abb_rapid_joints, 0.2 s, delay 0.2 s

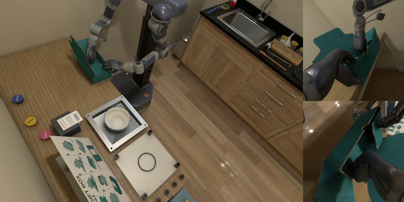R joints 46 21 -83 106 12 -75 -49, 449 -77 810, 47 -38 -79, 22 92 -31, 1, tips 13 33 124, 21 48 124, 5 50 123, -12 48 120, -28 90 109. L joints -4 -21 18 113 75 -66 -78, 369 105 846, 36 -44 -82, -52 63 -57, 61, tips 15 -8 124, 21 -83 125, 4 -85 125, -13 -83 121, -28 -86 109. Torso joints 569. Base. Camera 866 847 1814, -49 -30 -82, -74 64 21
T_ROB_R: MoveAbsJ [46.0,21.1,-82.6,106.3,11.9,-74.6,-49.4], vmax, fine, tool0;
T_ROB_R: g_MoveTo 0.8;
T_ROB_R: Set_thumb [12.7,33.2,124.2];
T_ROB_R: Set_index [20.7,47.8,124.5];
T_ROB_R: Set_middle [4.7,50.2,122.6];
T_ROB_R: Set_ring [-11.8,48.1,120.5];
T_ROB_R: Set_little [-28.1,90.2,108.9];
T_ROB_L: MoveAbsJ [-3.7,-21.2,18.2,113.1,75.1,-65.8,-78.4], vmax, fine, tool0;
T_ROB_L: g_MoveTo 61.0;
T_ROB_L: Set_thumb [15.1,-8.3,124.2];
T_ROB_L: Set_index [21.0,-83.3,125.1];
T_ROB_L: Set_middle [4.0,-85.3,125.5];
T_ROB_L: Set_ring [-12.6,-83.4,121.5];
T_ROB_L: Set_little [-27.8,-86.2,109.3];
Set_torso [569.1];
Set_base [0.0,0.0,0.0];

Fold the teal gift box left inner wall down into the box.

T_ROB_R: MoveAbsJ [45.8,21.2,-82.6,106.2,11.8,-74.6,-49.4], vmax, fine, tool0;
T_ROB_R: g_MoveTo 0.0;
T_ROB_R: Set_thumb [16.6,51.1,118.2];
T_ROB_R: Set_index [19.3,35.8,118.7];
T_ROB_R: Set_middle [4.7,50.1,122.6];
T_ROB_R: Set_ring [-11.5,47.4,119.8];
T_ROB_R: Set_little [-27.8,90.2,109.0];
T_ROB_L: MoveAbsJ [-5.7,-4.7,27.2,101.3,73.2,-90.3,-82.7], vmax, fine, tool0;
T_ROB_L: g_MoveTo 59.9;
T_ROB_L: Set_thumb [14.7,-9.0,124.3];
T_ROB_L: Set_index [21.0,-84.3,125.1];
T_ROB_L: Set_middle [3.8,-84.7,125.5];
T_ROB_L: Set_ring [-12.6,-84.2,121.4];
T_ROB_L: Set_little [-27.7,-86.7,109.1];
Set_base [0.0,0.1,0.0];
